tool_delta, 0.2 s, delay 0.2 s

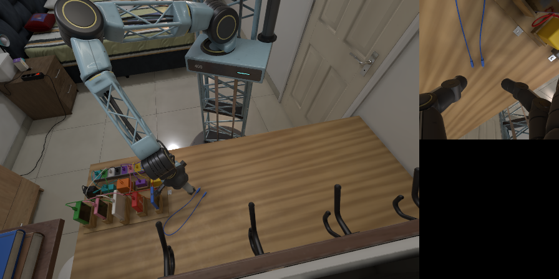R -153 835 368, 14 97 19, -72 -4 70, 60, tips 0 -51 176, 30 121 161, 0 32 178, -30 122 160. Camera 1016, -3 81 58, 100 4 0

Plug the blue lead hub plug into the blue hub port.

R491483557493459485472t500518500i500504496m500489500r500503497
